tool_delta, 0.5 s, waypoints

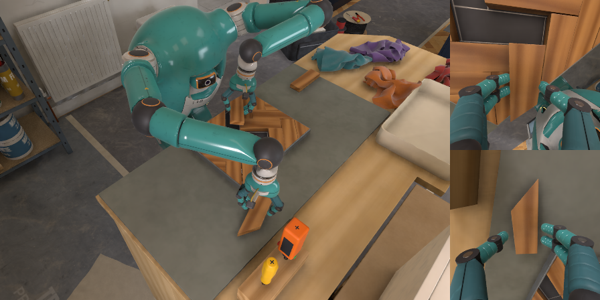R 102 777 464, 0 100 0, -91 0 42, 53, tips 0 -36 146, 12 34 147, -12 34 147. L 52 765 864, -14 99 0, -99 -14 -1, 44, tips 0 31 145, 12 -31 147, -12 -31 147. Base. Camera 841, 1 76 66, 100 -1 0

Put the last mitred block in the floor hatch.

R500500513500500500499t500500500i500500500m500500500 L500512516500500500485t500486497i500510497m500510497 B500500500
